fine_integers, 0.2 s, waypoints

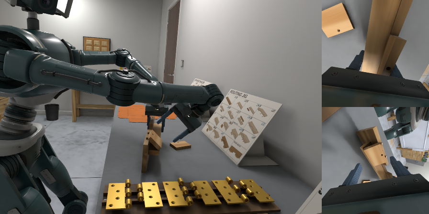R 522 -125 146, -59 37 -72, -67 28 69, 80. L 515 135 61, 0 0 -100, -98 19 0, 58. Base. Camera 360 -864 401, 17 96 -22, 99 -16 7
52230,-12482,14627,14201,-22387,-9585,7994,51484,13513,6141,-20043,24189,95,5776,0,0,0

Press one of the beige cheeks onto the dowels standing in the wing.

51720,-12054,13891,15517,-21444,-10422,7994,51575,13523,5988,-20044,24136,34,1798,-1,-1,1
